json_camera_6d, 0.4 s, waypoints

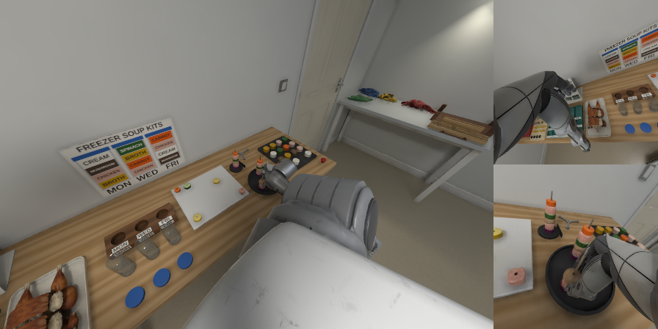R 90 88 915, -29 70 65, -2 -68 73, 22, tips 14 23 134, 16 76 136, 7 48 72, -11 45 64. L -422 73 109, 0 73 68, 86 35 -37, 104, tips 9 10 133, 25 -112 135, 6 -113 135, -11 -113 131. Base. Head -59 43. Camera 765, 0 -73 -68
{"right": {"position": [0.090, 0.088, 0.915], "rotation": [-0.957, -0.198, -0.211, -0.020, -0.683, 0.730], "gripper": 0.022, "thumb": [0.014, 0.023, 0.134], "index": [0.016, 0.076, 0.136], "middle": [0.007, 0.048, 0.072], "ring": [-0.011, 0.045, 0.064]}, "left": {"position": [-0.422, 0.073, 0.109], "rotation": [0.512, -0.586, 0.628, 0.859, 0.349, -0.375], "gripper": 0.104, "thumb": [0.009, 0.010, 0.133], "index": [0.025, -0.112, 0.135], "middle": [0.006, -0.113, 0.135], "ring": [-0.011, -0.113, 0.131]}, "base": [0.000, 0.000, 0.000], "head": [-1.032, 0.751]}

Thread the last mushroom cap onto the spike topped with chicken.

{"right": {"position": [0.090, 0.091, 0.918], "rotation": [-0.957, -0.199, -0.211, -0.018, -0.684, 0.729], "gripper": 0.025, "thumb": [0.014, 0.021, 0.133], "index": [0.016, 0.077, 0.136], "middle": [0.007, 0.048, 0.071], "ring": [-0.011, 0.046, 0.064]}, "left": {"position": [-0.422, 0.073, 0.109], "rotation": [0.512, -0.587, 0.627, 0.859, 0.350, -0.374], "gripper": 0.104, "thumb": [0.009, 0.010, 0.133], "index": [0.025, -0.112, 0.135], "middle": [0.006, -0.113, 0.135], "ring": [-0.011, -0.113, 0.131]}, "base": [0.000, 0.000, 0.000], "head": [-1.032, 0.751]}
